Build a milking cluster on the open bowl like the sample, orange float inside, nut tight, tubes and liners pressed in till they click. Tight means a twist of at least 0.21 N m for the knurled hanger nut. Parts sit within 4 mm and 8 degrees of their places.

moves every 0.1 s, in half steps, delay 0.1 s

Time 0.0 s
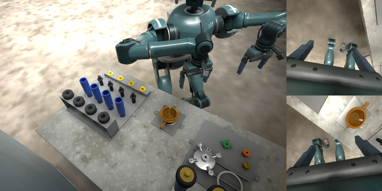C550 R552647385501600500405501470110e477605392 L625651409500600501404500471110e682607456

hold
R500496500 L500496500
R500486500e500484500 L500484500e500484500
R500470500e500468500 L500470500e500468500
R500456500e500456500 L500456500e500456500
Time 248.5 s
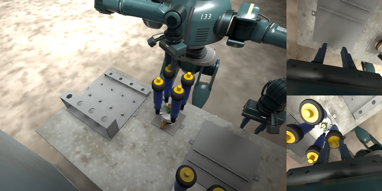C550 R523620386499600499447501585027e458567425 L595651327500600500413500550040e659595366

R484450515500500500514e493476525
R463460531e474484541
R446472546501500498519e455494556
R433484558
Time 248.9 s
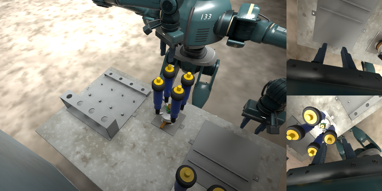C550 R518611390499600498447501585047e456562430 L595651327500600500413500550040e659595366

R426492564503500499521
R426498566
R427502562502500501513
R442502551
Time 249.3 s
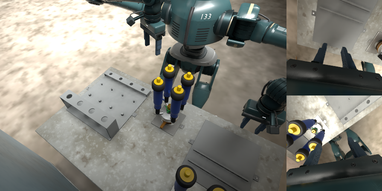C550 R503609403500600499447501585077e444565445 L595651327500600500413500550040e659595366

R459502536e476512551
R480500518
R493500506
hold
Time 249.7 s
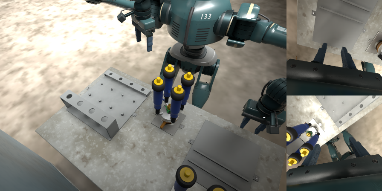C550 R495609410500600499447500585080e437569456 L595651327500600500413500550040e659595366

hold
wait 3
R500500500501500498500
hold
hold
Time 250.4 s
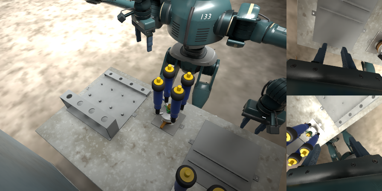C550 R495609410500600500447500585080e437569456 L595651327500600500413500550040e659595366

hold
hold
hold
hold
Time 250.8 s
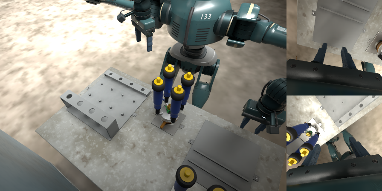C550 R495609410500600500447500585080e437569456 L595651327500600500413500550040e659595366

hold
hold
hold
hold
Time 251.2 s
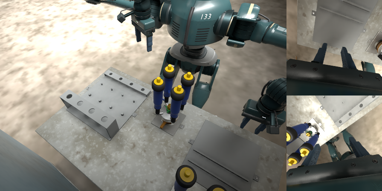C550 R495609410500600500447500585080e437569456 L595651327500600500413500550040e659595366

done
